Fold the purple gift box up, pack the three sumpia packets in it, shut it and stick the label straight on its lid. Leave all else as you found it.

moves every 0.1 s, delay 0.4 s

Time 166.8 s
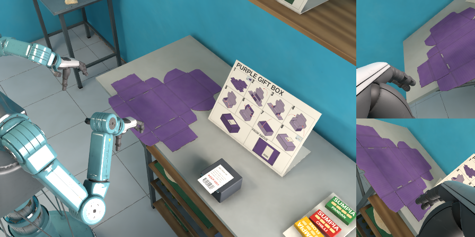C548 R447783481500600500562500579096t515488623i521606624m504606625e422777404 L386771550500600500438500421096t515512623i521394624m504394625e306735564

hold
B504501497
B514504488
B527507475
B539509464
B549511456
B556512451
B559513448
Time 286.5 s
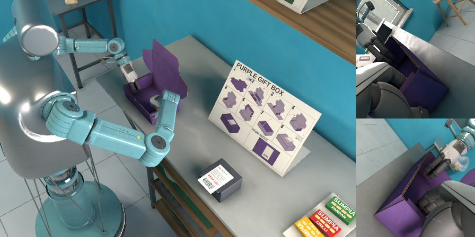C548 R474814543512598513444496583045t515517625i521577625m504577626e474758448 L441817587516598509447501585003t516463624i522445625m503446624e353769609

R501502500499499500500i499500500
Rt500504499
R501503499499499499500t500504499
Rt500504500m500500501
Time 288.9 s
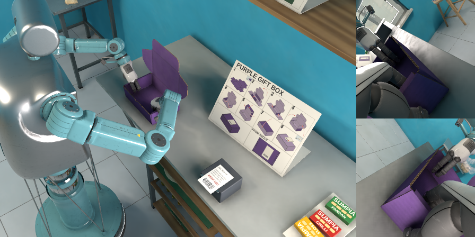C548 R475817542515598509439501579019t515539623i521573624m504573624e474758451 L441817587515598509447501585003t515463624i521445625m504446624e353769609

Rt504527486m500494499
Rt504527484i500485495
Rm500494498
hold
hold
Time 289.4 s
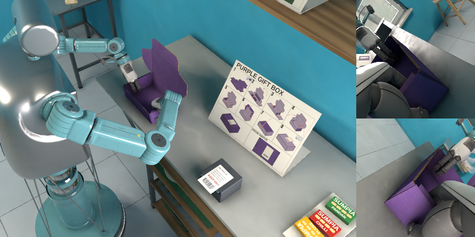C548 R476817541515598509439502579004t515546621i520564623m505565623e474758451 L441817587515598509447500585003t515463624i521445625m504446624e353769609

Rt504527484
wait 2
R497501503499499500500 L501501498t501472488i499516493m501512494
R497502503 L501499498t500491497i500505498m500504498
R497501503499500500500 Lt500501500i500499500m500499500
L501496497t500501500i499498500
L501480498t500500499i500497500m500498500
Rt504529484i500482494m500491497 L501463499t500499499i500497500m500497500
L501455498t500502499i500494500m500493500
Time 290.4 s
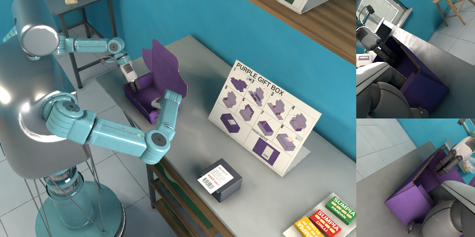C548 R476818541515599508439503579003t515546621i521564623m504565623e474758451 L441817587515598509447500585005t515465625i521445625m504446625e353769609

L503455497499499501500t500508499i500488501m500488501
L510462493498497502500t500509499i500490501m500489501
L519471488497496503500t500506499
L528481482496493504500t500501500
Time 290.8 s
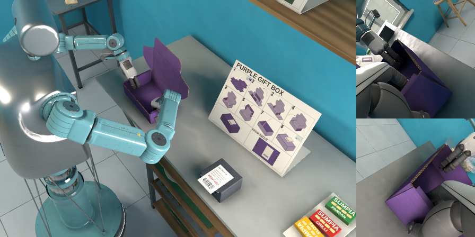C548 R475818542515599508439503579003t516546621i521565624m504565623e474758452 L441806586515598509447501585012t515469625i521442625m504443624e354765612

L535487477494491504500
Rt503527484i499481492 L538491474494490505500
L538493473495490505500
L537497471497492502500
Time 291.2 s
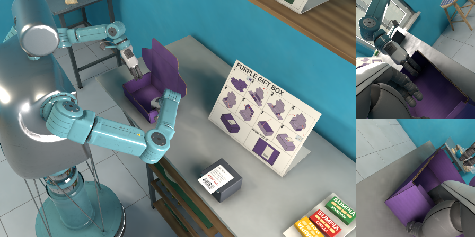C548 R475818542515599508439503579003t516547621i522565624m504565624e474758452 L445793584513599507444501583031t515477624i521431626m504432625e360762613

L535502470499493500500
L534507469501495498500
Rm501490496 L533511468502496497500
L532512467503496496500
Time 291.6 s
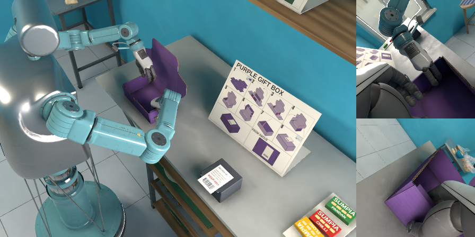C548 R475818542515599508439503579003t516547621i522565624m504565624e474758452 L460788573505600500432503574030t515476624i521431626m504431625e377761606

L530512470503497496500
L519508481502498497500
hold
hold
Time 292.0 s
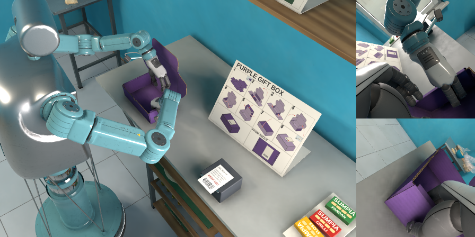C548 R475818542515599508439503579003t516547621i522565624m504565624e474758452 L475791560505600500427504568030t515476624i521431626m504431625e390761595

hold
Rt502526485m500489495
hold
hold
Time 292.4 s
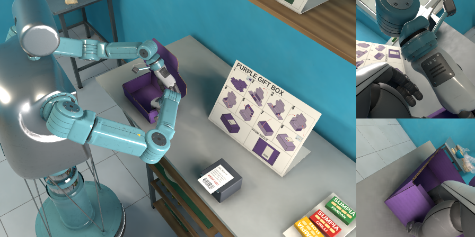C548 R475818542515599508439503579003t516547621i522565624m505565624e474758452 L484794551509600504425504565030t515476624i521431626m504431625e396761588

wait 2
R500502500t501520490i499485495m500492496 L500502501t500495500i500506500m500505500
Rt500514494i499489497m500494498 L499504502
R500503500t500511496i499492498m500495498 L499505502i500506500m500505500
R500504500t500508496i499493498m500496498 L499504501t500496501i500507500m500506500
Rt499507498i500495499m500497499 L499504501t500497501i500506500m500505500
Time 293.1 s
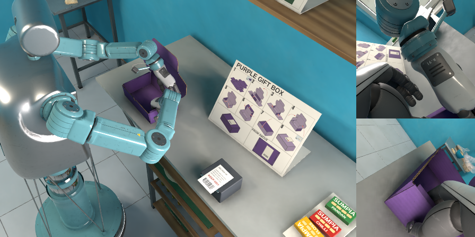C548 R475818542515599508439503579003t516547622i522565624m505565624e474758452 L484794552509600504425505566030t515476624i521431626m504431625e396761588

R501505499t499506498i500496499 L499504501500501500500t500496500i500507500m500506500
L499504501t500494500i500507500m500506500
L499504501t500494500i500507500m500506500
L499504501t500494499m500506499
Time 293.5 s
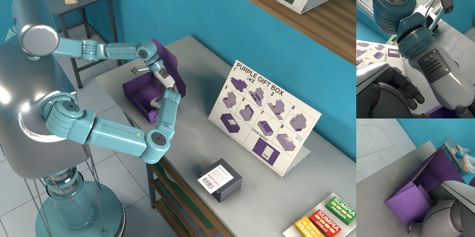C548 R475818542515599508439503579005t515545622i521565624m504565623e474758452 L483796552509600504425504566015t515470625i521441626m504439626e395762588

Rt501506498 L500504501t500494499m500505499
L500503501t500494500
Ri500497500
Lt500499499i500502499
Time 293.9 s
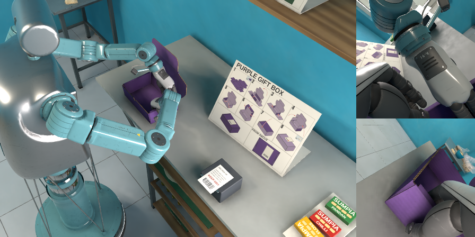C548 R475818542515599508439503579005t515545623i521565624m504565623e473758452 L482797553509600504425504566003t515464625i521447626m504446626e395762589

Lt500496498i500504498m501501500
Ri500496499
hold
L501502499m500501500
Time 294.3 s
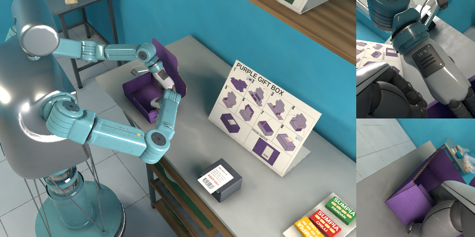C548 R475818542515599508439503579005t515545623i521566624m504565623e473758452 L482798553509600504425505566000t515460625i521448626m504450625e394763589

L501504499
L501505499
hold
L501502500
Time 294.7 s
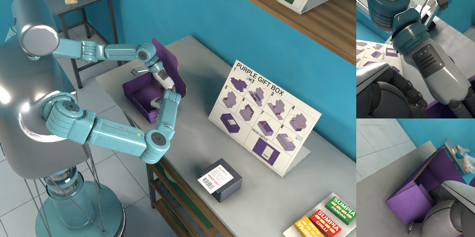C548 R475818542515599508439503579005t515545623i522566624m504565623e473758452 L482798553509600504425504566000t515459624i522449625m505450625e394763589

hold
hold
hold
L500502499
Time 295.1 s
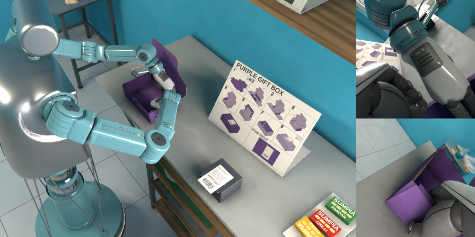C548 R475818542515599508439503579005t515545623i522566624m504565623e473758452 L483800553509600504425504566000t515459624i522449625m504451625e394763588

L500503499
L500503499
L501503500
L500504501501500501500
L499505502
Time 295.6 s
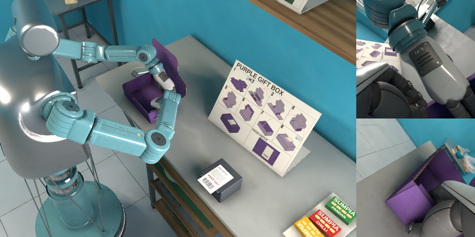C548 R475818542515599508439503579005t515545623i522566624m504565623e473758452 L483800552509600504425504566000t515459624i522449625m504451625e394763588

L498507502502500502500
L497509503502500503500
L497511504503500504500
L496514505503500504500
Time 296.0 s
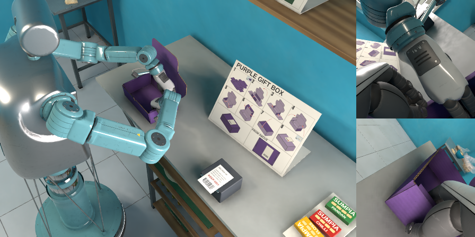C548 R475818542515599508439503579005t515545623i522566624m504565623e473758452 L483801552509600504425504566000t515459624i522449625m504451625e394764587

L494516506503500504500
L494517507504500505500
L494518506
hold
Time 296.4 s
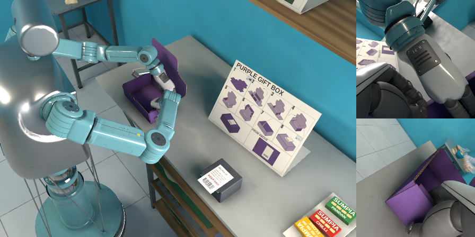C548 R475818542515599508439503579005t515545623i522566624m504565623e473758452 L483801552507600506425501566000t515459624i522449625m504451625e395763587

hold
hold
hold
R501502500t501503499i500497499m500498500
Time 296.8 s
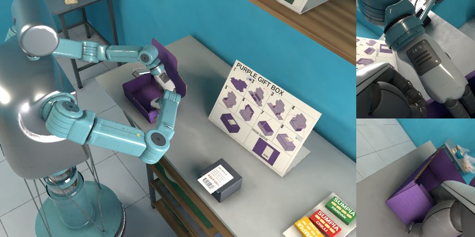C548 R475818542515599508439503579005t515546623i522566625m504566623e473758452 L482801553505600508425499566000t515459624i522448626m504451625e396762587

R501501500t500501500i500499500m500499500
Rt500499500i500501500m500501500
Rt500498500i500502500m500502500
Rt500498500i500502500m500502500
R500498500t500497500i500503500m500503500
R497485499t500485501i500509501m500509501
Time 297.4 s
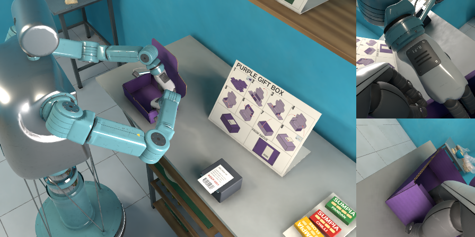C548 R475818542515599508439503579006t515545623i522566625m504566624e473758452 L482801553505600507425499566000t515459624i522448626m504451625e396762587

R493472497t500480501i500510501m500510501
R490466496i500507500
R489467494t500490501i500501500m500502501
R487469492501501501500i499498500m500499500
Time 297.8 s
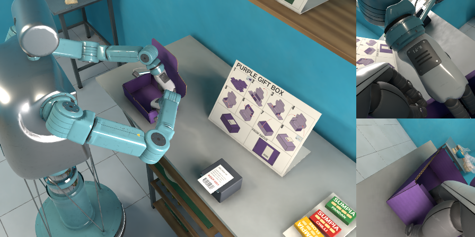C548 R475818541515599508439503579011t515543623i522569625m504569624e473758452 L482801553505600507425499566000t515459624i522448626m504451625e396762587

R485474489502501501500i499497500m500497500
R480483485t501499500i500496500m500496500
R477492482i500496500m500496500
R477503481e498498481
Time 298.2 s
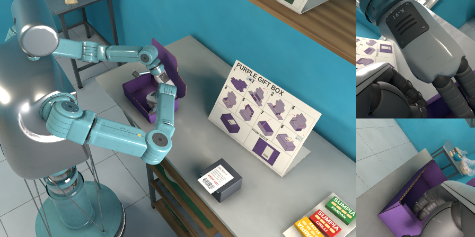C548 R471805539515599508439503579039t514524624i522578625m504578625e476753448 L482801553505600507425499566000t515459624i521448626m504451625e396762587

R480512483
R486522489
R493528495
R500521500
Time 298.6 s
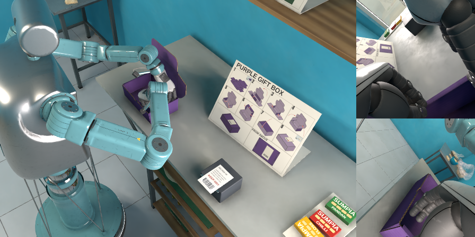C548 R463797533515598510439501580037t515521625i521574625m504574625e476751440 L482801553505600507425499566000t515459624i521448626m504451625e396762587

R505509504
R507503506
R508502506
R508501506
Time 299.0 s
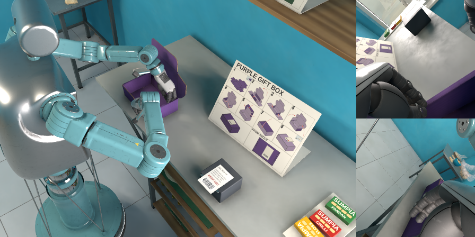C548 R456805527515598509439501580036t515521625i521572625m504573625e474753435 L482801553505600507425499566000t515459624i521448626m504451625e396762587

R508500506
R508500507
R508501506
R507501505
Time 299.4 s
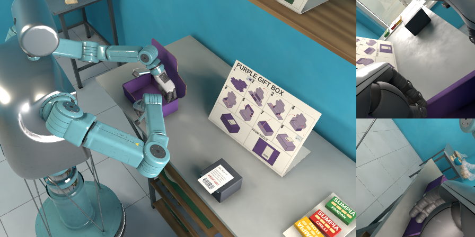C548 R459808529514598509439501579036t515521625i521572625m504573625e474754437 L482801553505600507425499566000t515459624i521448626m504451625e396762587

Rm499500501
Rm498500501
hold
R503501502 L495516506501500502500
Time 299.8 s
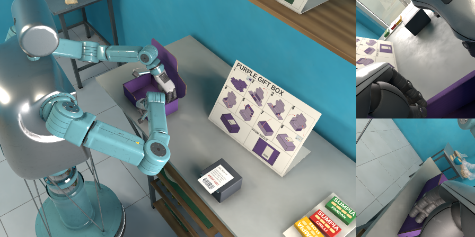C548 R461808531514599509439501579036t515521625i521572625m505572625e475754438 L482801553505600508425499566000t515459624i521448626m504451625e396762587

R502501501 L498504504499500499500
R500501499m498500500 L501491501497500497500
L501481501497500496500
R498500499 L496476504499501498500
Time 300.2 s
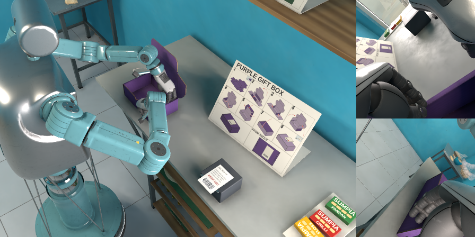C548 R461807531514599509439501579036t515521625i521572625m505572625e475754439 L482801553505600508425499566000t515459624i521448626m504450625e396762587

Rm501500500 L484482516501503501500e490493519
L472489528501504503500e481495527
L466493534502505504500
L465494534502506504500
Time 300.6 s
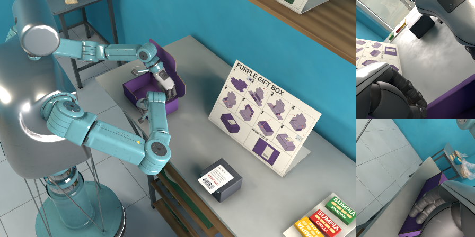C548 R461808531514598509439501579036t515521625i521572625m503572626e475755438 L482798553509600504425504566000t515459624i522449625m504451625e394763589

L466497533502506504500
L467500534502505504500
L467504535502505504500
L467507535501505505500
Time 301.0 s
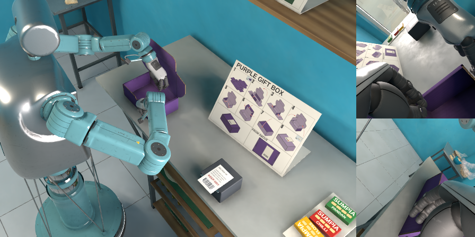C548 R461808531515598509439501579036t515521625i521572625m504572626e474754438 L470791565506600506429500571000t515459624i522449625m504451625e385760601

L470510532501504505500
L474512527501503504500
L481516520501502502500
L489517514501501501500
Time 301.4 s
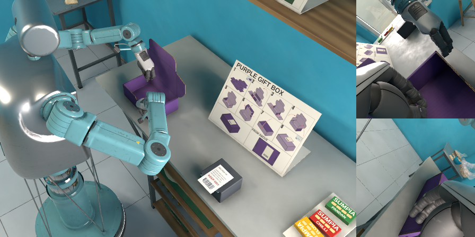C548 R461808531514598509439501580036t515521625i521572625m504572626e474754438 L455792580501600508435494576000t515459624i522449625m504451625e373759610

L495512507
hold
L500501500
hold
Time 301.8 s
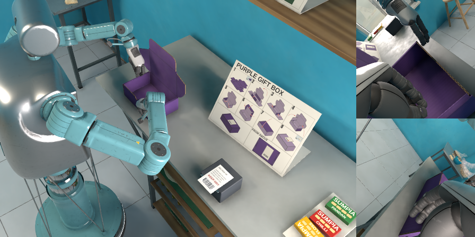C548 R461808531514598509439501580036t515521625i521572625m504572626e474754438 L446796589497600509439491578000t515459624i522449625m504451625e366760613

L500501500500501500500
L500501502500504500500
L500501503500506500500
L500502502500505500500
L500503501
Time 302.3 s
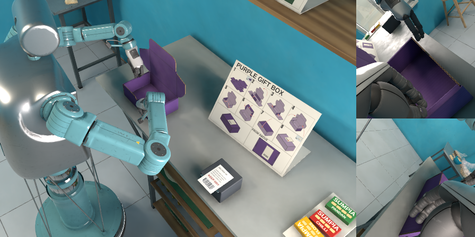C548 R461808531514599509439501580036t515521625i521572625m504572626e474754438 L444799591497599510439490579000t515459624i522449625m504451625e364760613

L500503500
L500503500
L499504500
L499505501501500501500
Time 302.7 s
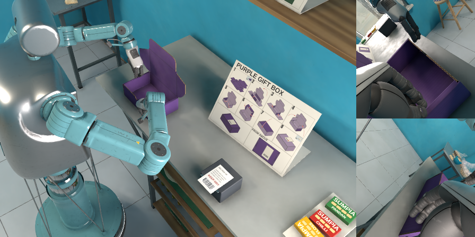C548 R461808531514599509439501580036t515521625i521572625m504572626e474754438 L444800592498599510444490582000t515459624i522449625m504451625e365760613

L499506502502500501500
L499506503503500502500
L498508504503500502500
L498510505503500502500
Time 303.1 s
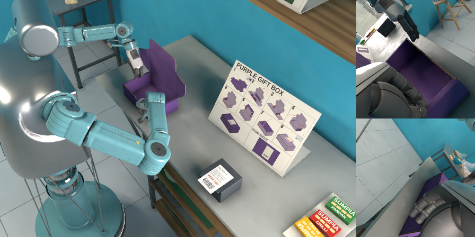C548 R461808531514599509439501580036t515521625i521572625m504572626e474754438 L444801592498599510444490583000t515459624i522449625m504451625e365761612

L498511506504499502500
L498512505
L499511505502500501500t501496499i500499501
L499511504
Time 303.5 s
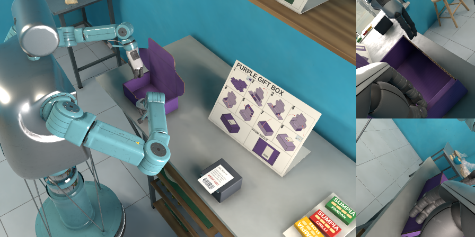C548 R461808531515598509439501580036t515521625i521572625m504572626e474754438 L444802593496599513445487582000t515460624i522451625m504452624e366760612

Lt501489496i499502499m500499500
Lt503474488i498511494m500504497
Lt506461478i497520488m501509494
Lt507461478i497520488
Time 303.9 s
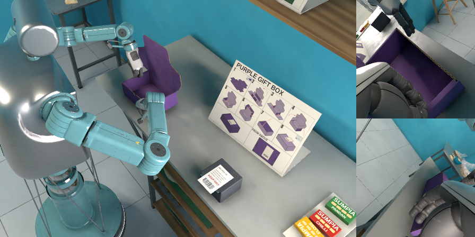C548 R461808531515598509439501580036t515521625i521572625m504572626e474755438 L443802593494599516445484582000t514461624i521453624m505453624e366760612

Lt506466482i496520489m501508496
L501509501t506471486i497517492m502506498
L501509500t506476489i498514493m501505498
L502509499t505480492i498510495m499504498
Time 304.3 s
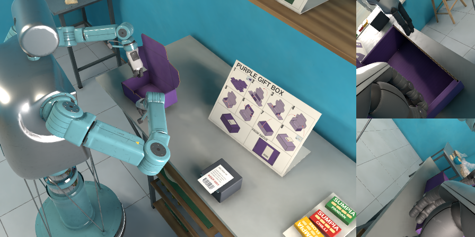C548 R461808531515598509439501580036t515521625i521572625m504572626e474755438 L443803594494598516445483582000t514459624i522455623m504454623e366760612

L502509498t504485495i499507497m500503499
L502509498t504490497i499503499m500501500
L501510498t503494498i498501499m500499500
L500510499
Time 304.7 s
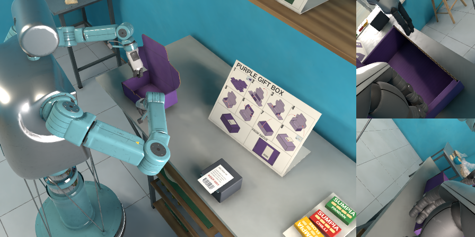C548 R461808531515598509439501580036t515521625i521572625m504572626e474755438 L443803593494598517445483581000t512459624i521456623m504453624e366760612

L500509499
hold
L500509500
L499509501
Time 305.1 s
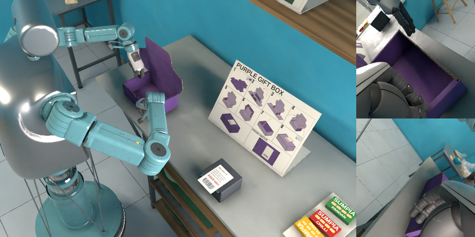C548 R461808531515598509439501580036t515521625i521572625m504572626e474755438 L445803592495598517445483581000t512460624i521455624m504453624e367760612

hold
hold
L498506501
L498503500
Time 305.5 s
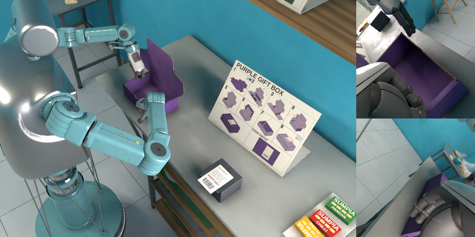C548 R461808531515598509439501580036t515521625i521572625m504572626e474754438 L445803591495598517445483581000t512461624i520456623m504453624e368760611

L499500500
L499496500
L499491500i500499500
L499488501t504490498
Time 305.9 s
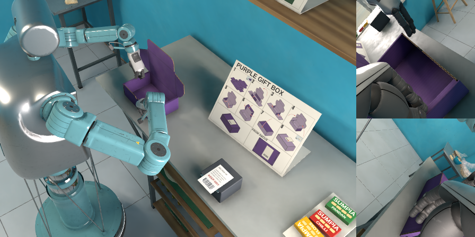C548 R461808531514598509439501580036t515521625i521572625m504572626e474755438 L445803591494598517445483581000t512461624i520456623m504452624e368760611

L500492501t504489497i500501500m501501500
L500497500t504490497i500501499
Lt504492497i500501499
L500500500t504489496i500505498m500502499
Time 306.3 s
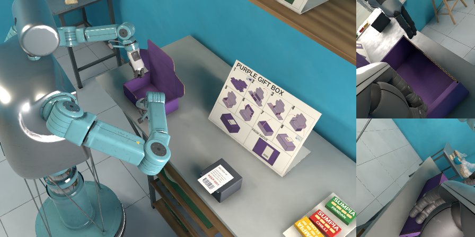C548 R461808531514598509439501580036t515521625i521572625m504572626e474754438 L445800591494598517445483581000t512460624i520455624m504452624e368759612

R500497500 L500499500499499500500t503487495i499506497m500503498
R499482499 L497495501496494501500t503495497i500500499m500497499
R498467498 L494492503493488501500t502509500i501485502m499486501
R498461499500502501500 L492490504491486501500t502519501i502479501m500482501
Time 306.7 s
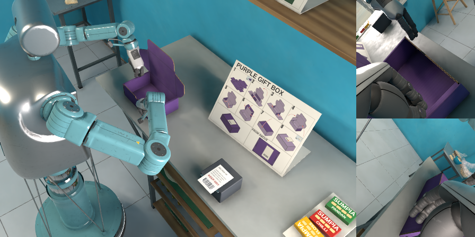C548 R461808531515598509439501580036t515521625i521572625m504572626e474754438 L445799591494598517445483581000t513459624i521452625m505451625e368759612

R499464501500504502500 L492490503490485502500i501481501m500484501
R502469505499508503500 L493490503490485502500i499489500m500490501
R505473508499511504500 L493490503490485501500i499496500m500495500
R507476510499512505500 L492490504490485501500m500498500
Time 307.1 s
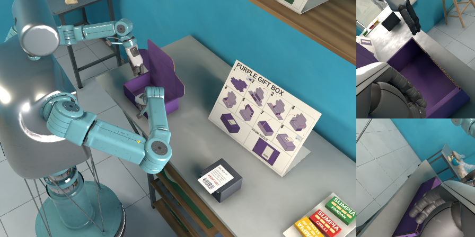C548 R460798530514598509440501580036t515521625i521572625m504572626e476752437 L443796592492599509436488576003t514462623i522444625m504443625e366759613

R508478511499513505500 L491490503490485501500
R508479511499514505500e505489510 L492492504491485501500
R508479512499515505500 L493493506491485501500
R508479512499515505500 L493494507492485501500
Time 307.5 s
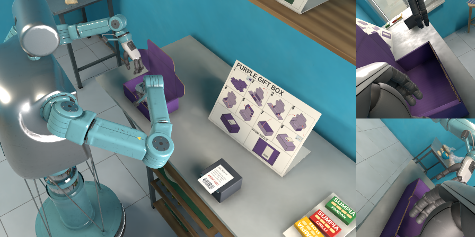C548 R461785533511599507450499587036t515521625i521572625m504572626e478747439 L440792592490599492421497561032t515476624i522430626m504430626e359759615

R509479512499514506500 L493495508492484501500e480496504
R509479511499514506500 L493495508492484501500
R508480511499514505500 L493495509492484501500
R508480511499514505500 L493495508493484501500
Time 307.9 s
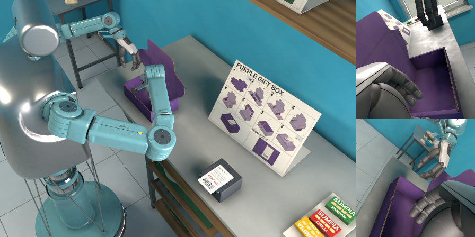C548 R464776537504600503470498595036t515521625i521572625m504572626e480742443 L436788594492597476409503541033t515477624i522430626m504430625e351760616

R508480511499515505500 L493495508493484500500
R509479511499515505500 L493495508492484500500
R508480512499514505500 L492495508492484501500
R507481512500514505500 L493495507492484501500
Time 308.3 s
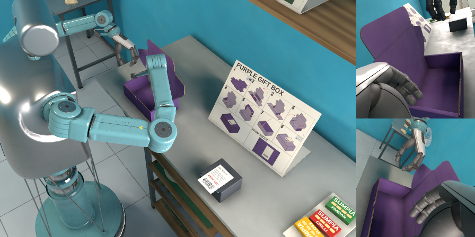C548 R468767542496600502491498600036t515521625i521572625m504572626e481739448 L433786597498593464402505518033t515477624i522430626m504430625e343758617

R507483513500514504500 L493495507493484501500
R506486513501515504500 L492496507493485501500
R504489515502515504500 L493496508492485500500
R504491515502515504500 L494496508493484500500
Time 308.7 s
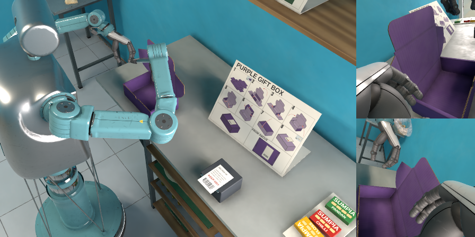C548 R471758547488599502513500599036t515521625i521572625m504572626e482734454 L431783600507589454400505493033t515477624i522430626m504430625e334757617

R503492515502514504500 L496497508493484499500
R503492515503514503500 L499498508494484498500
R503492516503515503500 L502500508495483497500
R503492516502515504500 L505501508495483496500
